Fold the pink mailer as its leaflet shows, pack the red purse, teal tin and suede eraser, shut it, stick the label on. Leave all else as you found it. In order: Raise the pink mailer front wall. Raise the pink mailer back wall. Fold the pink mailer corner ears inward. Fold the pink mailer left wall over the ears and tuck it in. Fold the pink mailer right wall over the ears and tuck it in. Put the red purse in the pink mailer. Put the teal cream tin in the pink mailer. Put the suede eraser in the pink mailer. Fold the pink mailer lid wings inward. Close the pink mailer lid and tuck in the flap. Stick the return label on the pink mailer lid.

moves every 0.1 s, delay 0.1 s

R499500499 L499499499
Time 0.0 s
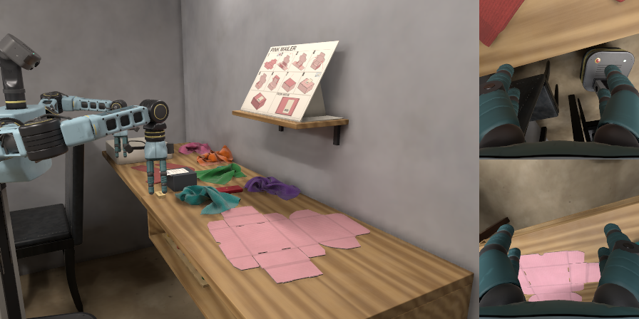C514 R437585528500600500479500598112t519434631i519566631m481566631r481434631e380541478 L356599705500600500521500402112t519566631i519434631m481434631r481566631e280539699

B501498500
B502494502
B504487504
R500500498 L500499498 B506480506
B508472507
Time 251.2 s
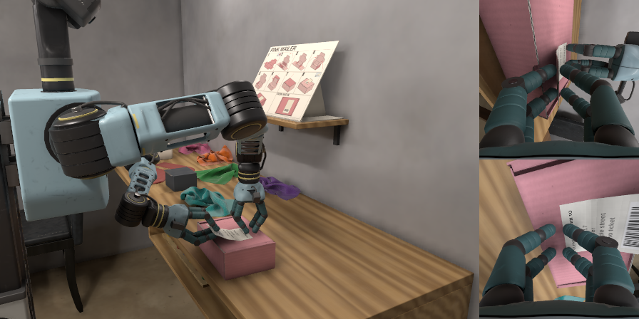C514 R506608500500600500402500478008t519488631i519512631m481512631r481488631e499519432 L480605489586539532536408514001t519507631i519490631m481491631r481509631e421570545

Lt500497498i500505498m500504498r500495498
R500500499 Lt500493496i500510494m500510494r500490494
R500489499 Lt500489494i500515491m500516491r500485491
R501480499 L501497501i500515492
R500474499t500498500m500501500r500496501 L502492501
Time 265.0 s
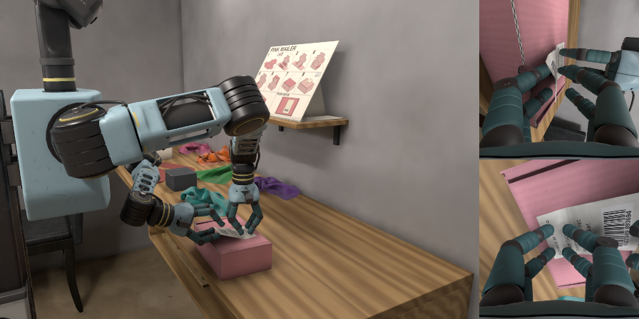C514 R502608498502600501401502483010t518486631i519512631m481512631r481487631e499517430 L483603489583539539536408516019t519517631i519482631m481483631r481517631e423571542

R499512497500500499500t500505498i500493497m500493497r500508497
Rt500509497i500488495m500488495r500513495 L500500500
R500511498t500510497i500486495m500486494r500515494 L498500499
Rt500507498i500490496 L497500498
Ri500494497m500491496 L495500497
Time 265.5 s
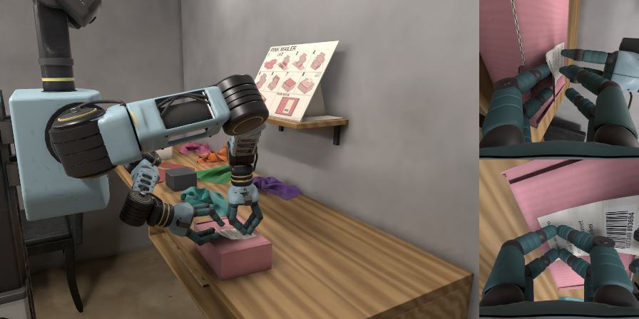C514 R503609498505600502402505483000t518491628i519504627m481505628r481493628e499516431 L482604489583539539536408516019t519517631i519481631m481483631r481517631e423571542

Rt500505499m500492497r500508497 L494499497
Ri500496498m500493497 Li500502500
Rt500504499r500507497
Rm500494497
Ri500497499m500494498r500507498
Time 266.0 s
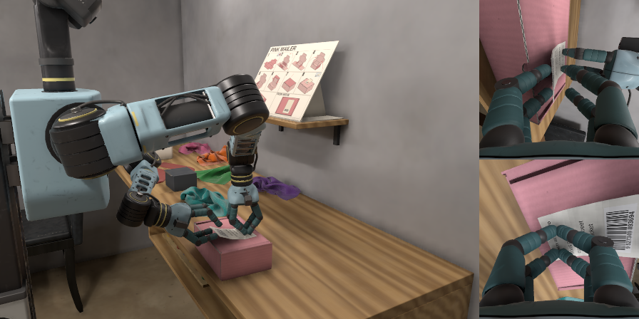C514 R503609498505600502402505483000t518491628i519503627m481505628r481493628e499516431 L481603488583539539535408516018t519517631i519483631m481483631r481517631e422572541

hold
Ri500495498m500493497r500508497
Ri500496498 L498500499
Rm500494497r500507497 L492500496
L487499495
L484497496499500501500
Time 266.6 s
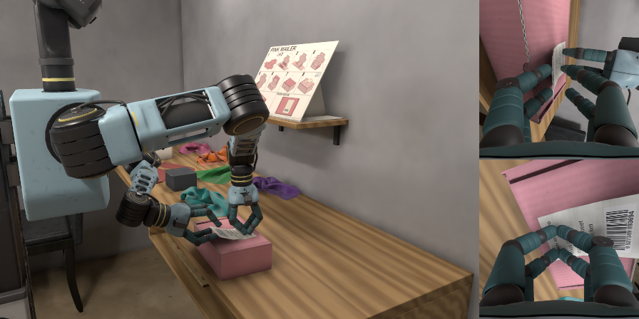C514 R503609498505600502402505483000t518491628i519504628m481505628r481493628e499516431 L480603488583539539535408516017t519517631i519483631m481483631r481517631e422572541

R497507498499500502500 L486493507496500505500
R497501498499500504500i500495497m500493497r500508497 L494487530490500513500
R494497497498500505500 L500481552485499521500
R486495493i500495498 L501479567481497525500
R479495490499500503500i500496498m500494497r500507497e500491496 L496480573479495526500
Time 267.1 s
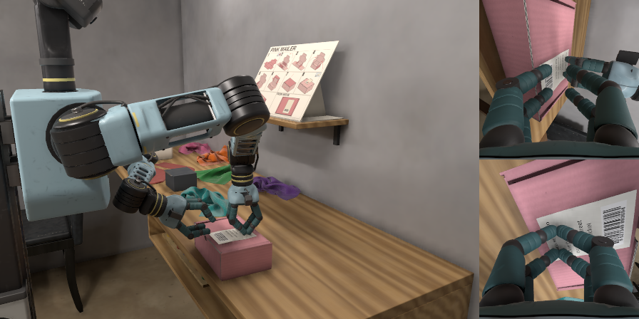C514 R502609498503600501402504483000t518491628i519504627m481505628r481493628e499517430 L476601492580548536543412522017t519517631i519483631m481483631r481517631e417569549

R476497489t500496503i500508504m500507503r500495503 L489484574479493525500
R479502489 L482489573479490523500
R486506493t500497502i500507503 L478494565481489519500
L482497543486492512500
R497505497 L489499522
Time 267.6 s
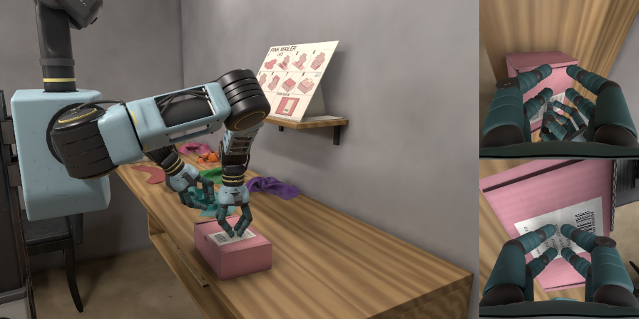C514 R495608495501600500402501483006t518488631i519510631m481511631r481489631e499514429 L472596523553582522566444549017t519517631i519483631m481483631r481517631e394552569

R500500499500500500500r500499500 L502500494502501499500
hold
hold
hold
hold
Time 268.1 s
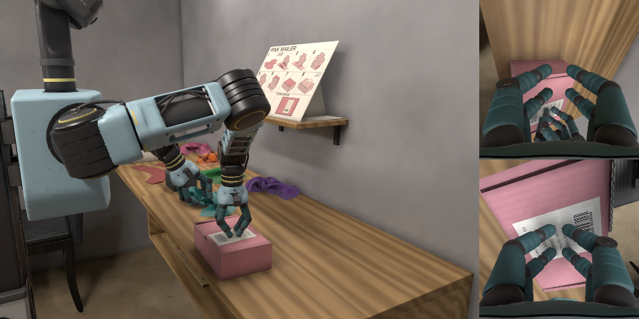C514 R495608495501600500402501483007t518488631i519512631m481512631r481488631e499514429 L471596526550584521567447552017t519517631i519483631m481483631r481517631e392551570

R498499498t501500500 L501500493501501499500
R497499497500500501500 L502500492
R498503497 L493501510496498503500
R498507497 L481501533490493508500
R499508498t499500500 L469502553484489511500
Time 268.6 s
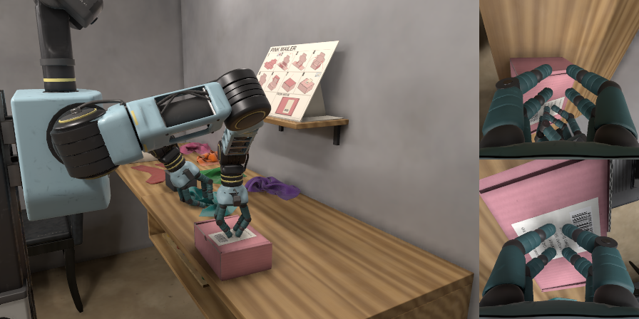C514 R494608494500600500402500483007t519488631i519512631m481512631r481488631e499514428 L471596524551584521567447552017t519517631i519483631m481483631r481517631e392551570

R498507498 L464502558483488512500
R498502498t499499501 L472501544487490508500
R497497498 L485500525
R490495494 L495499510
R482495490t500499500e498489498 L499499502499499501500
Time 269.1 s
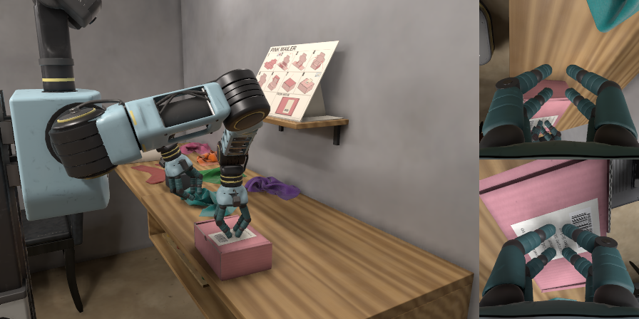C514 R494608494500600500402501483008t518488631i519512631m481512631r481488631e499514428 L460597542538592510565466568017t519517631i519483631m481483631r481517631e373541572

R477497488e498489498
R477501488t501500500
R484506492t500501500
R491510495
R497509498 L500500499
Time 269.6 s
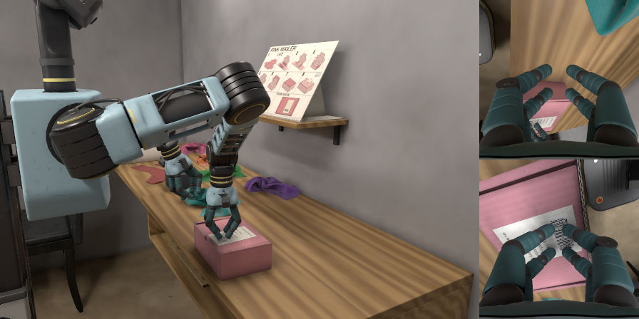C514 R487608491500600500402500483008t519487631i519512631m481512631r481487631e499511428 L460597543537592510564467569017t519517631i519483631m481483631r481517631e372540572

R498505498
R498493498
R500479496
R509468486502502501500e504482475
R519463473504503502500e507479457
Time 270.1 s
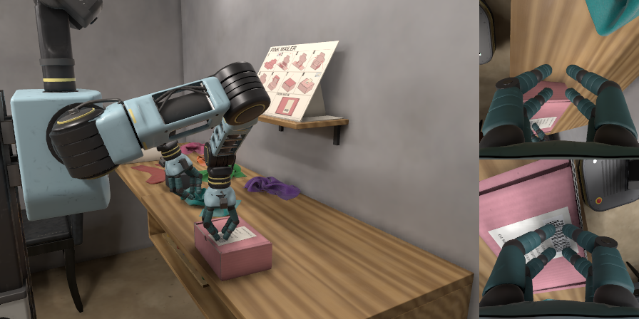C514 R486608490500600500402500483008t518488631i519512631m481512631r481488631e499510427 L460597543537593510564467569017t519517631i519483631m481483631r481517631e372540572

R529467458506504503500e510483439
R536471448507505504500
R541474443507505505500e508504415
R540476444507505505500e502510417
R529483459505504503500e499511439
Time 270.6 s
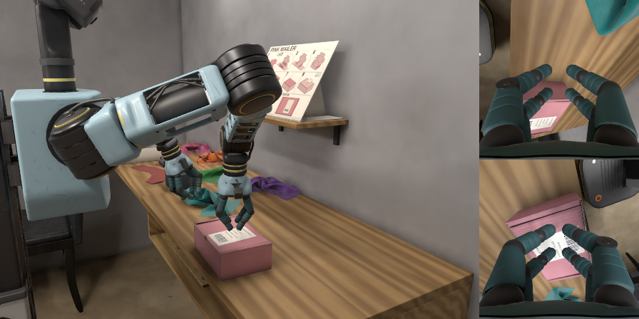C514 R497594476497600508401498488007t518488631i519512631m481512631r481487631e502504403 L460597543537592510564467569017t519517631i519483631m481483631r481517631e372540572

R516490475
hold
hold
hold
R500500499500500500500
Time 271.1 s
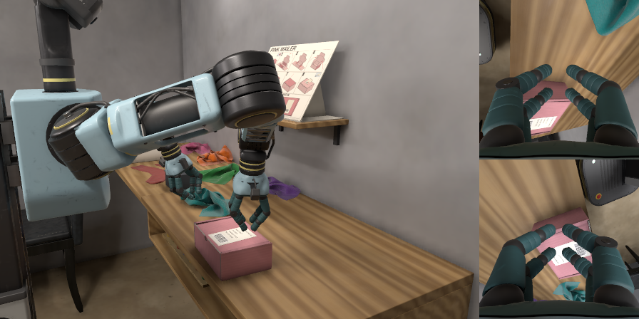C514 R504590466494599513401495491007t518488631i519512631m481512631r481487631e502507388 L460597543537592510564467569017t519517631i519483631m481483631r481517631e372540572

hold
hold
hold
L498500499
hold
hold
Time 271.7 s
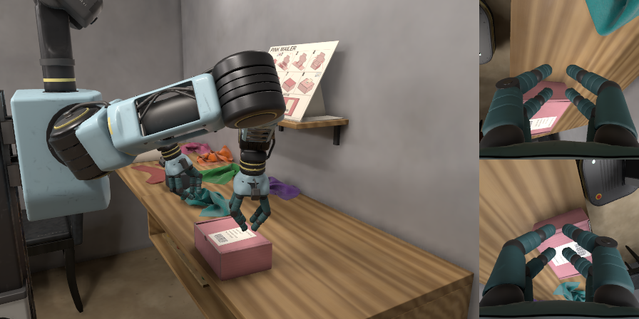C514 R504590466494599513401495491007t518488631i519512631m481512631r481487631e502507388 L460597543537592510564467569017t519517631i519483631m481483631r481517631e372540572

L499499498
hold
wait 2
R501496491t500488500i500512500m500512500r500489500e499504489 L498495503t500512500i500488500m500488500r500512500
R504491482t500476500i500524500m500524500r500477500e497508477 L496490507t500521500i500479500m500479500r500521500
R506488474t500476500i500524500m500524500r500476500e495510471 L494486510
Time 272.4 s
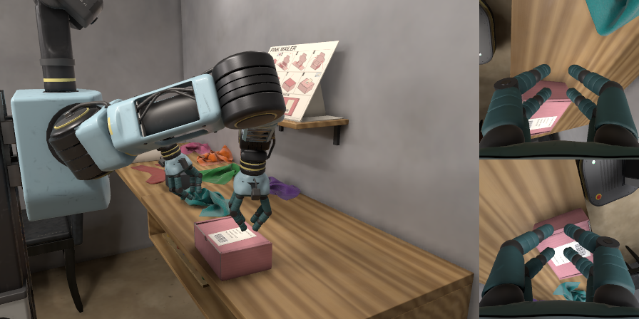C514 R505590465494599513401495491019t518482632i519517631m481517631r481483631e502507387 L460597543537593510564467569029t519523631i519478632m481478632r481522631e372540572

R506487471e492506468 L494484510t500511500
R507487470 L494483510
R506487472 L494484511
R505491480 L496488508
R502495488
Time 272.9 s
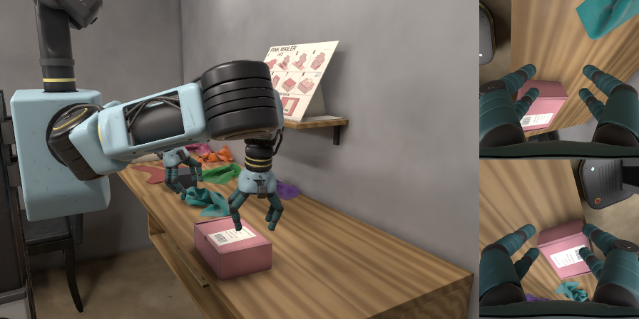C514 R507585454494599513401496491059t518462631i519537631m481537631r481462631e498510375 L458591548537592510564467569059t519538631i519463631m481463631r481537631e367536572

hold
L499499501
hold
hold
hold
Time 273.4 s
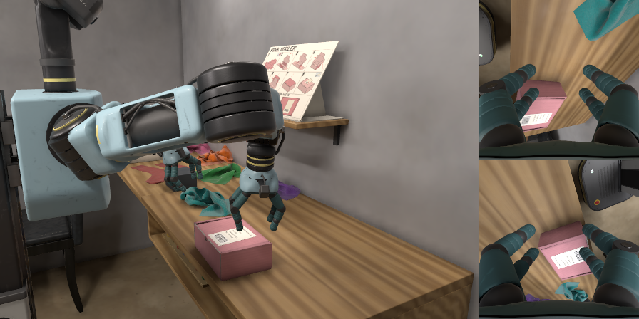C514 R508584452494599513401495491059t518462631i519537631m481538631r481462631e497511372 L457590548537593510564467569059t519538631i519463631m481463631r481537631e366535572

hold
hold
hold
hold
hold
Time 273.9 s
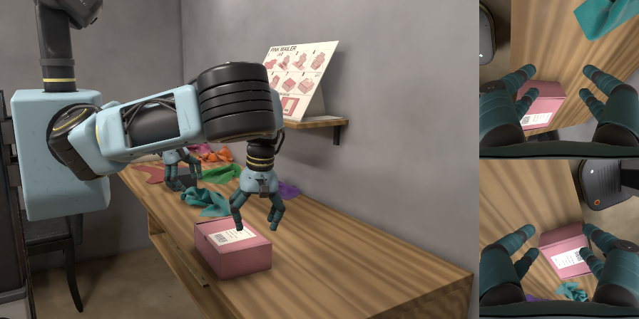C514 R508584452494599513401495491059t518462631i519537631m481538631r481462631e497510372 L457590548537592510564467569059t519538631i519463631m481463631r481537631e366535572

hold
hold
hold
hold
hold
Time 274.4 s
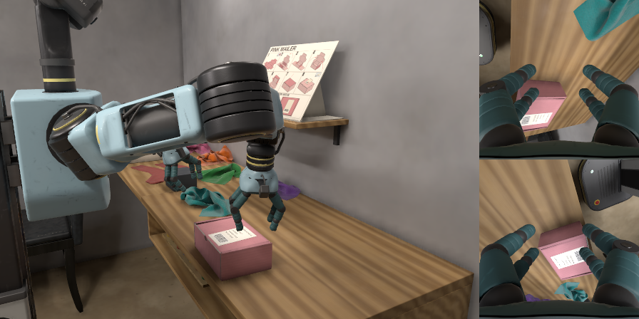C514 R508584452494599513401495491059t518462631i519537631m481538631r481462631e497510372 L457590548537592510564467569059t519538631i519463631m481463631r481537631e366535572

done
